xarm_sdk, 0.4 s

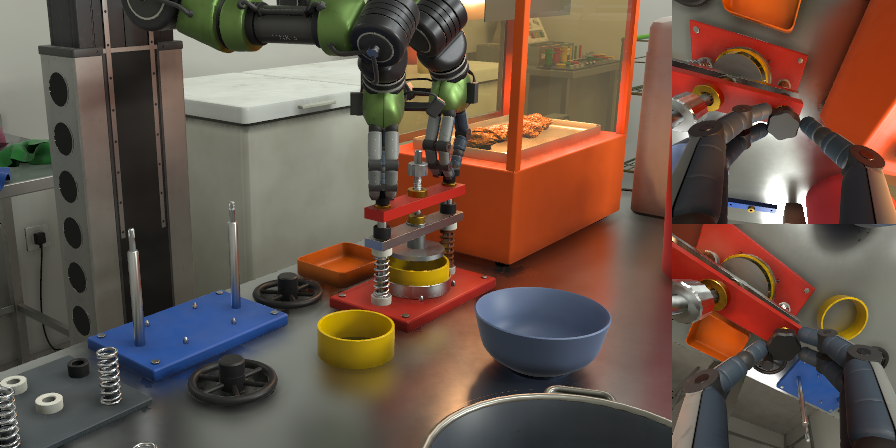R 570 -27 198, 0 0 -100, 63 -77 0, 30, tips 0 -25 145, 12 22 146, -12 22 146. L 569 143 197, 0 0 -100, -17 99 0, 30, tips 0 25 145, 12 -21 146, -12 -23 147. Base. Camera 1282 -931 488, -64 72 -29, 75 66 0
right.set_servo_cartesian([570.2, -27.5, 198.4, 179.8, -0.1, 39.2])
right.set_gripper_position(202)
right.move_thumb(0.0, -25.2, 145.0)
right.move_index(11.5, 22.1, 146.1)
right.move_middle(-11.5, 21.6, 146.2)
left.set_servo_cartesian([568.6, 143.1, 197.5, -179.9, 0.2, -170.3])
left.set_gripper_position(201)
left.move_thumb(0.0, 25.2, 144.8)
left.move_index(11.5, -20.6, 146.3)
left.move_middle(-11.5, -22.9, 146.6)
base.move(0.0, 0.0, 0.0)

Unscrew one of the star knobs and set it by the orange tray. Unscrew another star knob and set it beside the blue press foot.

right.set_servo_cartesian([569.5, -27.5, 198.6, 179.7, -0.3, -13.7])
right.set_gripper_position(248)
right.move_thumb(0.0, -28.2, 145.0)
right.move_index(11.5, 26.1, 146.1)
right.move_middle(-11.5, 25.6, 146.2)
left.set_servo_cartesian([567.5, 143.7, 197.1, -180.0, 0.0, -223.6])
left.set_gripper_position(248)
left.move_thumb(0.0, 28.2, 144.7)
left.move_index(11.5, -23.6, 146.3)
left.move_middle(-11.5, -25.9, 146.6)
base.move(0.2, 0.0, 0.0)
